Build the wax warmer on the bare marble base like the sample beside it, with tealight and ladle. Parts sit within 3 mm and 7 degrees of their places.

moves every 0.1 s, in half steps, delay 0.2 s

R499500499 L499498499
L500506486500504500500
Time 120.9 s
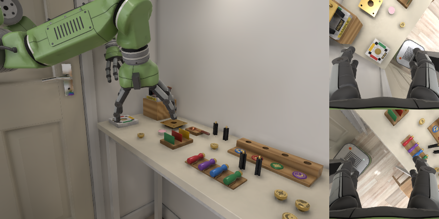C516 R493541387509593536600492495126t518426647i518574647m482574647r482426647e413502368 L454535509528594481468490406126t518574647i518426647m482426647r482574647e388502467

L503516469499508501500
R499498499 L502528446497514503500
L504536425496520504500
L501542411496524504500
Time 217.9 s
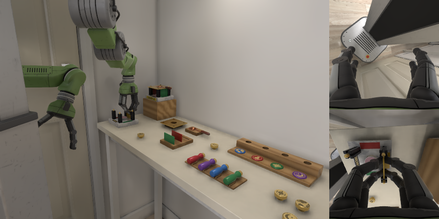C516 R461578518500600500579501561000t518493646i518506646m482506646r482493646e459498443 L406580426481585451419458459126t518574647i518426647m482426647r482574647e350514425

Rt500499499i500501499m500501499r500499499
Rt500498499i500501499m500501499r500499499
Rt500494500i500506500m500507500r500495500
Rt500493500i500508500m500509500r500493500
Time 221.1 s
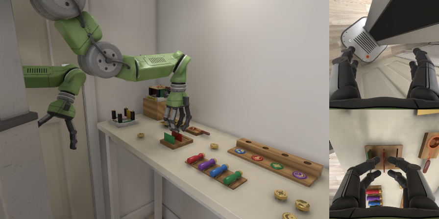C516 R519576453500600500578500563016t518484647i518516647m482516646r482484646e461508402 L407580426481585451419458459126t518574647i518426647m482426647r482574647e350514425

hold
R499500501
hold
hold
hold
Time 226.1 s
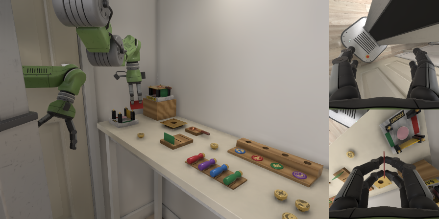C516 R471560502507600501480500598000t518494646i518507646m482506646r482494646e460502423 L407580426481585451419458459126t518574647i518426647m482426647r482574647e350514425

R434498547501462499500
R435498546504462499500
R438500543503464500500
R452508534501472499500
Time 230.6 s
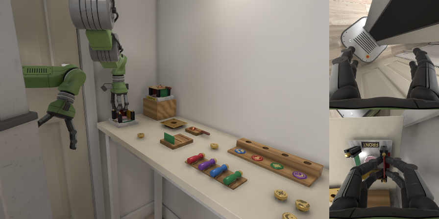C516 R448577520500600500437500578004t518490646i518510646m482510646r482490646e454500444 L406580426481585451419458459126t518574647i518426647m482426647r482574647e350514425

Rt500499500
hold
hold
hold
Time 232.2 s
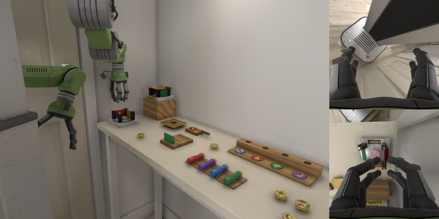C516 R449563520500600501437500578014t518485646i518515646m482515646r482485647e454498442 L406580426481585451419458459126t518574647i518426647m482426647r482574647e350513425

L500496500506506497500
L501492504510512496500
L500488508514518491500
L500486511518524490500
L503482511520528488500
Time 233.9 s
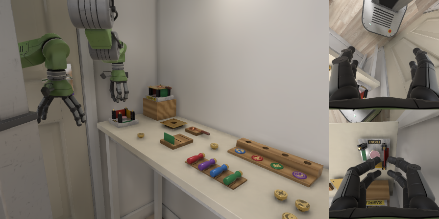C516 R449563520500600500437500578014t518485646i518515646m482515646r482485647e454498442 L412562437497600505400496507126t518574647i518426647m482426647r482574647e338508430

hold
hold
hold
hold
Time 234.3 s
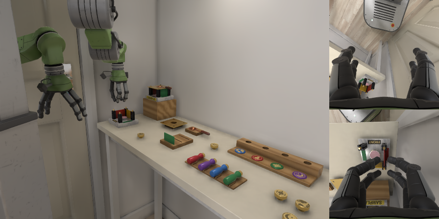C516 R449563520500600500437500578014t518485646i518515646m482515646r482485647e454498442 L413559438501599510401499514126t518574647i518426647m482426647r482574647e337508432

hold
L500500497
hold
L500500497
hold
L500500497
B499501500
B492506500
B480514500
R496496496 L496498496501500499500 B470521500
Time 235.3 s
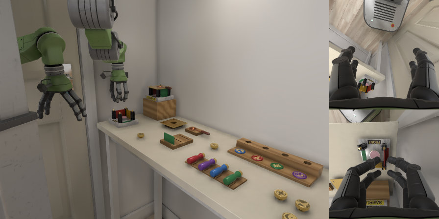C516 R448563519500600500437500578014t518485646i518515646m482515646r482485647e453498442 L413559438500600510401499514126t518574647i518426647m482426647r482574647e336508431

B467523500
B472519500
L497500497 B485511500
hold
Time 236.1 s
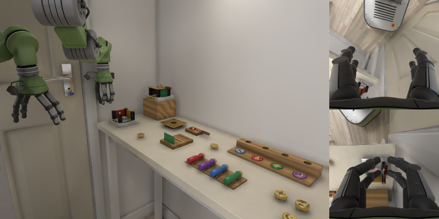C516 R435563510500600500437500578014t518485646i518515646m482515646r482485647e440498432 L399559428501599510401499514126t518574647i518426647m482426647r482574647e323508421

hold
hold
hold
hold
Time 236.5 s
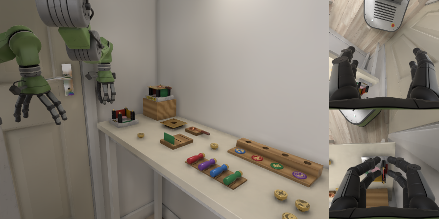C516 R434562509500600501437499578014t518485646i518515646m482515646r482485647e440498432 L399559427501599511401500514126t518574647i518426647m482426647r482574647e323508422

hold
hold
L500504497
Re500510500 L497512494e500512500
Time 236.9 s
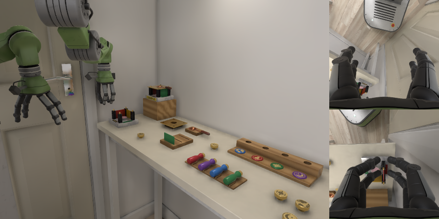C516 R435563510500600500437500578014t518485646i518515646m482515646r482485647e440498432 L399559428501599510401499514126t518574647i518426647m482426647r482574647e322508422

R497496494e500516500 L497518494e500522500
Re499520501 L499524499e500528500
Re500522503 L500528500e500530500
Re500524503 L501534499e500534500
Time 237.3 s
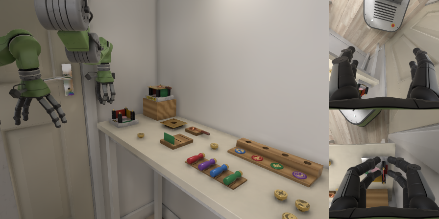C516 R434562509500600501437499578014t518485646i518515646m482515646r482485647e440500432 L399562428501599510401500514126t518574647i518426647m482426647r482574647e323510422

R501498499e500522503 L501538499e500534500
Re499520504 L500540497e500532500
Re499520504 L500538497e500532500
Re500520506 L500532497e500532500
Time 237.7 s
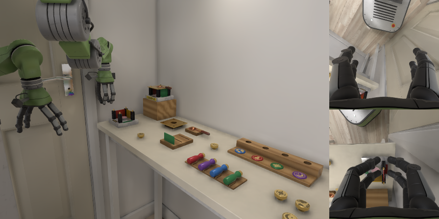C516 R434563509500600501437499578014t518485646i518515646m482515646r482485647e440505432 L399570428501599510401499514126t518574647i518426647m482426647r482574647e322517422

Re500520506 L500528497e501530499
Re500518506 L500528497e500528500
Re500516506 L501526499e501526499
Re500514506 L500524500e501524499
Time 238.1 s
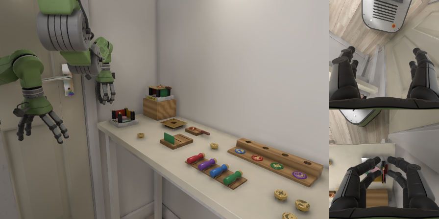C516 R434562509500600501437499578014t518485646i518515646m482515646r482485647e440509433 L399577428501599510401499514126t518574647i518426647m482426647r482574647e322523422

Re500514506 L499522499e500524500
Re500512506 L500522497e499524499
R499500499e500512506 L500520497e503522500
Re500510506 L500518497e503520500
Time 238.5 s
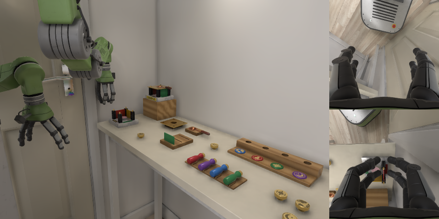C516 R434562509500600501437500578014t518485646i518515646m482515646r482485647e440514433 L399582428501599510401500514126t518574647i518426647m482426647r482574647e322530422

R501500499e500510506 L501514499e503518500
Re500510503 Le503516500
Re500506503 Le503510500
hold
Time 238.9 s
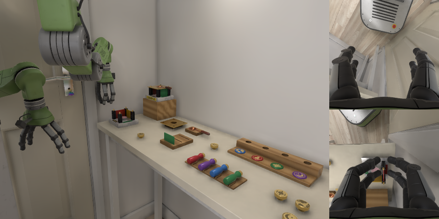C516 R434563509500600500437500578014t518485646i518515646m482515646r482485647e440515434 L399585428501599510401499514126t518574647i518426647m482426647r482574647e322533422

hold
R515502487500508500500t500499500i500501500m500501500r500499500
R532504476500518500500
R552508464500528500500 L500500497
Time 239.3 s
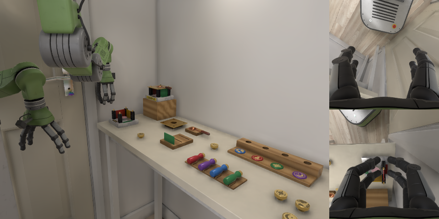C516 R435563509500600500438500578014t518485646i518515646m482515646r482485647e440516434 L399585428501599510401499514126t518574647i518426647m482426647r482574647e323534422

R566508456500536500500 L500500497
R572510450500538500500
R570510448500538500500
R570510448499540499500
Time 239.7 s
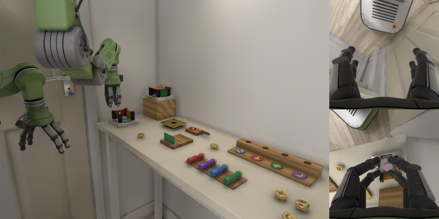C516 R446564502500600501456499590016t518484646i518516647m482516646r482484647e444518427 L399585428501599510401499514126t518574647i518426647m482426647r482574647e323534422

R570510448499540499500
R569510447499540499500
R566510447500538500500
R567510446500538500500e510512465
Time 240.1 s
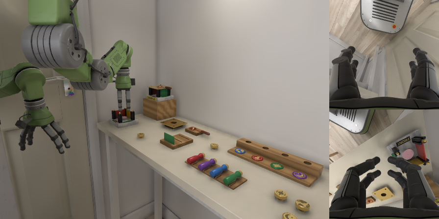C516 R461567491500600500484500599016t518484646i518516647m482516646r482484647e448520418 L399585428501599510401499514126t518574647i518426647m482426647r482574647e322534422

R566510444499538499500e508512466
R566508444499540499500e507508467
R566508444499540499500e505504469
R564510443499538499500e505504472
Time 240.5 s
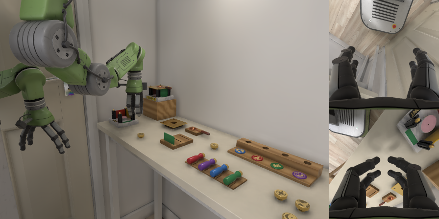C516 R476569480500600500512500599016t518484646i518516647m482516646r482484647e450522410 L399585428501599510401499514126t518574647i518426647m482426647r482574647e323535422

R562510443499538499500e504506473
R562510440500540500500e503506475
R562510440500540500500e503504477
R562510440499538499500e503504480
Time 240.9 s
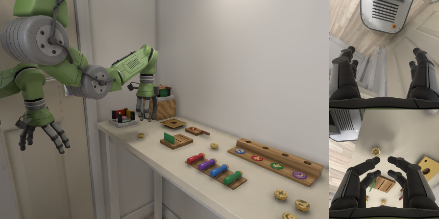C516 R489571468500600500540500592016t518484646i518516647m482516646r482484647e451523404 L399585428501599510401499514126t518574647i518426647m482426647r482574647e323534422

R560510439499538499500e504504484
R559510437499540499500e503504486
R556510440499538499500e506502489
R542512454499528499500e504504493
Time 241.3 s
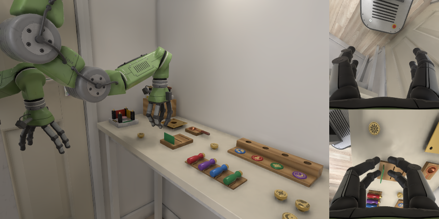C516 R503573455499600500565500576016t518484646i518516647m482516646r482484647e452524399 L399585428501599510401499514126t518574647i518426647m482426647r482574647e323535422

R528514469499518499500
R513510484
hold
R497498500501500499500
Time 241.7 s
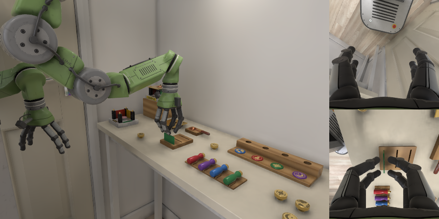C516 R511576447499600500578501563016t518484646i518516647m482516646r482484647e453525398 L399585428501599510401499514126t518574647i518426647m482426647r482574647e323535422

R497498500
hold
hold
hold
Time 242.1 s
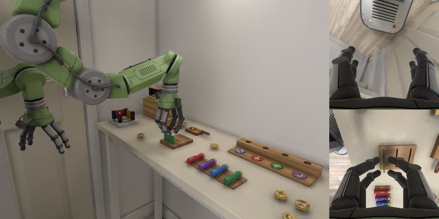C516 R511576447500600500578500563016t518484646i518516647m482516646r482484647e453525397 L399585428501599510401499514126t518574647i518426647m482426647r482574647e323535422

hold
R497500500
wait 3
R499512499t500505500i500495500m500496500r500505500
R497526500
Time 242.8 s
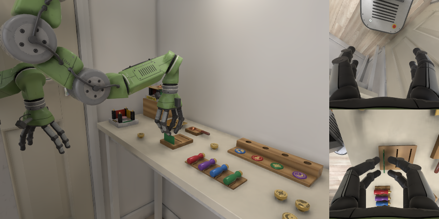C516 R511576447500600500578500563016t518484646i518516647m482516646r482484647e453525397 L399585428501599510401499514126t518574647i518426647m482426647r482574647e323535422

R497526500t500505500i500495500m500496500r500505500
R500516500t500505500i500495500m500496500r500505500
Rt500505500i500495500m500496500r500505500
R499502499500502500500t500505500i500495500m500496500r500505500
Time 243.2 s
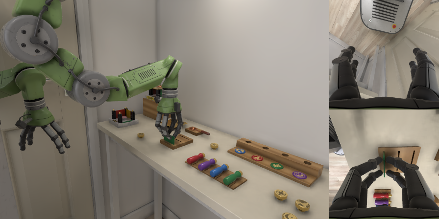C516 R511581447500600500578500563006t518490646i518511647m482512646r482489647e452527397 L399585428501599510401499514126t518574647i518426647m482426647r482574647e323535422

R499502499t500500499i500499500m500496500r500505500
Rt500501499i500497499m500499500r500502499
Rt500511495i500484492m500486493r500515492
Rt500520490i500471483m500473484r500527483
Rt500525485i500465476m500466477r500534476
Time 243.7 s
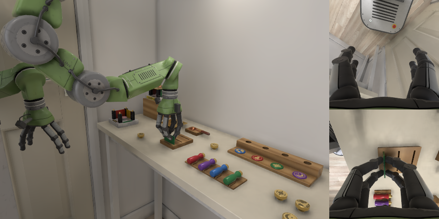C516 R511581447500600500578500562001t518492646i518509647m482509647r482493647e453527397 L399585428501599510401499514126t518574647i518426647m482426647r482574647e323535422

Rr500533477
Rt500523486r500532478
R499492499
R499484499
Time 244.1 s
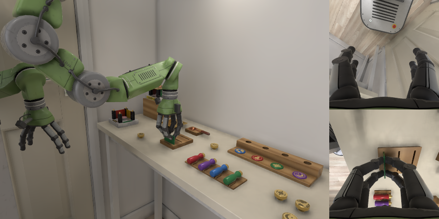C516 R511582447500600500578500562000t518495646i518507646m482507645r482495645e453527397 L399585428501599510401499514126t518574647i518426647m482426647r482574647e323535422

R500474500
R500466500
R499470499
R499478499
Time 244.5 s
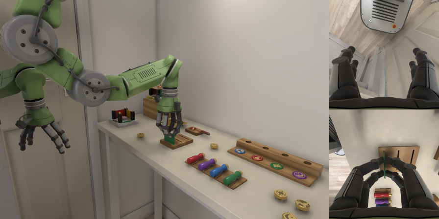C516 R511579447500600500578500562000t518495646i518507646m482507645r482495645e453526397 L399585428501599510401499514126t518574647i518426647m482426647r482574647e323535422

R500488500
hold
hold
R490496513499490499500
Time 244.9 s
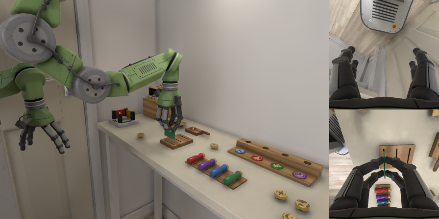C516 R511574447500600500578500562000t518495646i518507646m482507645r482495645e453524398 L399585428501599510401499514126t518574647i518426647m482426647r482574647e323535422

R480492526499482499500
R471490538499472499500
R464490548500466497500
R460488556500462497500
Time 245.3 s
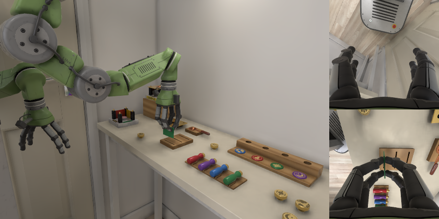C516 R508573450501600499573500569000t518495646i518507646m482507645r482495645e453524399 L399585428501599510401499514126t518574647i518426647m482426647r482574647e323535422

R458488554500462500500
R458488554500460500500
R458488554501462499500
R458488551500462497500e499506521 Le500498500
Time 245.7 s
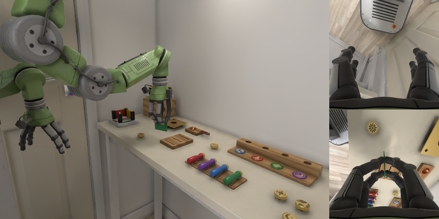C516 R501571460502600499554500584000t518495646i518507646m482507645r482495645e453523402 L399585428501599510401499514126t518574647i518426647m482426647r482574647e323535422

R457488550500462497500
R457488550501462499500
R455488549501462499500
R455488549501462499500
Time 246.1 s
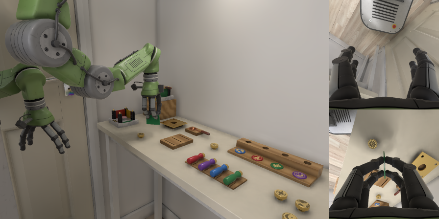C516 R492569472505600500528499596000t518495646i518507646m482507645r482495645e453524407 L399585428501599510401499514126t518574647i518426647m482426647r482574647e323535422

R454488550501460499500
R454488547501460499500
R452488546501462499500
R452488546501462499500
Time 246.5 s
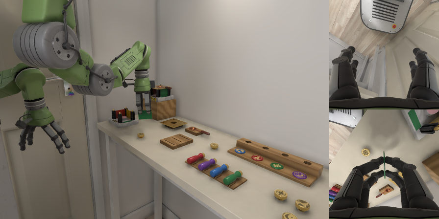C516 R483567483506600501500499600000t518495646i518507646m482507645r482495645e452523412 L399585428501599510401499514126t518574647i518426647m482426647r482574647e323535422

R451488547504462499500
R450488546504462499500
R450488543503462500500
R450488543501462499500
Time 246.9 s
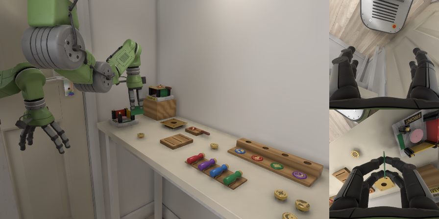C516 R473565493507600504472498596000t518495646i518507646m482507645r482495645e450522418 L399585428501599510401499514126t518574647i518426647m482426647r482574647e323535422

R452490540501464499500
R462494530503470500500i500465476r500532479
R473500519503480500500
R486500509
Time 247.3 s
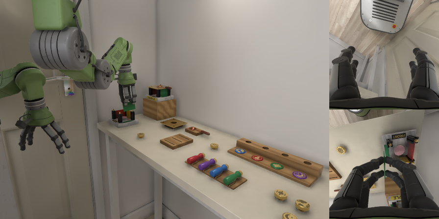C516 R462563503506600507447498585000t518495646i518507646m482507645r482495645e448520425 L399585428501599510401499514126t518574647i518426647m482426647r482574647e323535422

hold
hold
hold
hold
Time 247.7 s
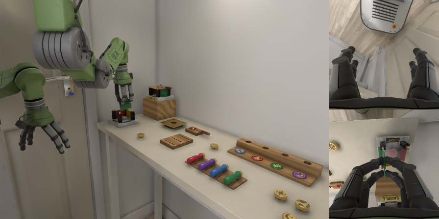C516 R458563505506599508439497579000t518495646i518507646m482507645r482495646e447520426 L399585428501599510401499514126t518574647i518426647m482426647r482574647e323535422

R500500497
R501500496
hold
hold
hold
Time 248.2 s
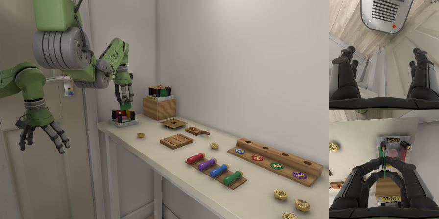C516 R458563505506599508439497580000t518495646i518507646m482507645r482495646e447520426 L399585428501599510401499514126t518574647i518426647m482426647r482574647e323535422

R500506500
R500514500
R499516499
R500514497
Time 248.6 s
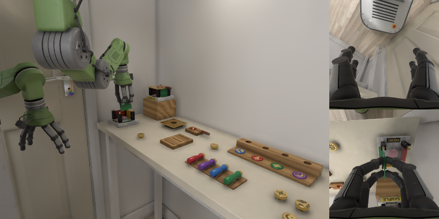C516 R459564505506600508439497580000t518495646i518507646m482507645r482495646e447521426 L399585428501599510401499514126t518574647i518426647m482426647r482574647e323535422

R499508496
R497502497500500500500
R499502499497500503500
R501506499494500506500
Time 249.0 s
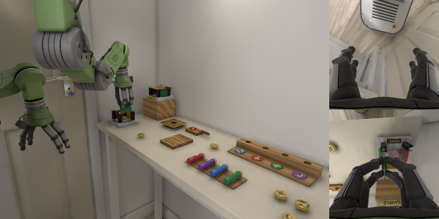C516 R458567505506600508439497580000t518495646i518507646m482507645r482495646e447522425 L399585428501599510401499514126t518574647i518426647m482426647r482574647e323535422

R504510501493500510500r500531480
R507510504492500511500
R504506501494500509500
hold
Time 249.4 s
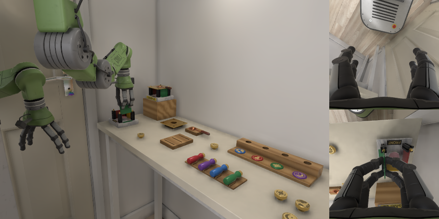C516 R459568505500600504440497580000t518495646i518507646m482507645r482495646e448521427 L399585428501599510401499514126t518574647i518426647m482426647r482574647e323535422

R500498497
hold
R500500497
R500514500
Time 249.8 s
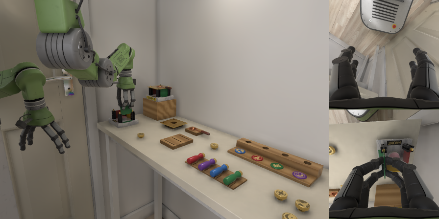C516 R459569506498600502440497580000t518495646i518507646m482507645r482495646e449520429 L399585428501599510401499514126t518574647i518426647m482426647r482574647e323535422

R500528500
R499534499
R500532497
R500522497
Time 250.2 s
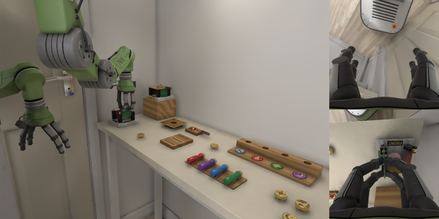C516 R459574506498600502440497580000t518495646i518507646m482507645r482495646e449521429 L399585428501599510401499514126t518574647i518426647m482426647r482574647e323535422

R500512497
R499506499
hold
hold
